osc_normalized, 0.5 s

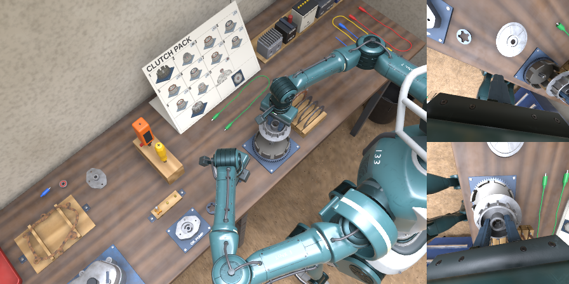R 440 49 131, 0 1 -100, 98 20 0, 29. L 383 276 145, -3 -20 -98, 31 -93 18, 0. Base. Camera 82 597 1328, 34 -27 -90, -68 -74 -4

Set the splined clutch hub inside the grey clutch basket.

[-0.044, 0.144, -0.177, 0.007, 0.003, 0.015, 1.00, 0.001, 0.005, -0.001, -0.003, -0.005, 0.014, 0.99, 0.000, 0.000, 0.000]
